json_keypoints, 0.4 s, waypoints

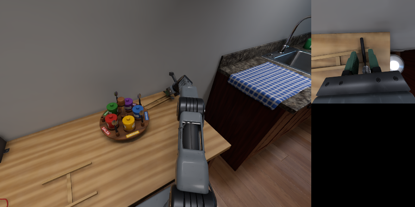R 699 -333 44, 64 12 -76, 18 -98 -1, 28. Base. Camera 15 128 660, 67 -34 -66, -46 -89 0
{"arm": {"points": [622.2, -347.8, 135.2, 694.9, -309.4, 44.6, 703.4, -356.4, 44.1]}, "base": [0.0, 0.0, 0.000]}

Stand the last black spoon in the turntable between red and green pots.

{"arm": {"points": [626.1, -346.9, 119.8, 699.6, -308.7, 29.7, 708.1, -355.7, 29.4]}, "base": [0.5, 0.0, 0.000]}
